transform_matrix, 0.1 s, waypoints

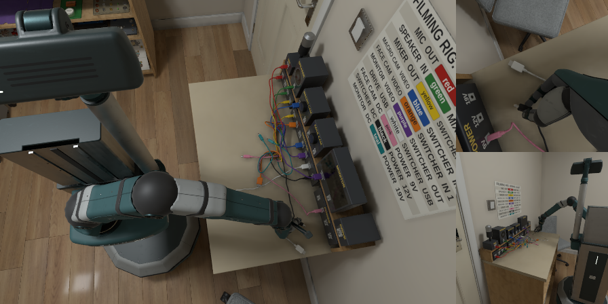R 190 651 42, -20 78 -59, 39 -49 -78, 0, tips 12 36 124, 17 55 125, 7 45 63. Base. Camera 260 352 996, -37 10 -92, 17 98 4
matrix: 0.898 0.390 -0.205 0.190 0.390 -0.486 0.782 0.651 0.206 -0.782 -0.588 0.042; gripper: 0.000; thumb: 0.012 0.036 0.124; index: 0.017 0.055 0.125; middle: 0.007 0.045 0.063
base: 0.000 0.000 0.000

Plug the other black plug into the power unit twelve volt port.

matrix: 0.959 0.262 -0.112 0.205 0.247 -0.566 0.786 0.658 0.142 -0.781 -0.608 0.038; thumb: 0.020 0.051 0.118; index: 0.018 0.042 0.120
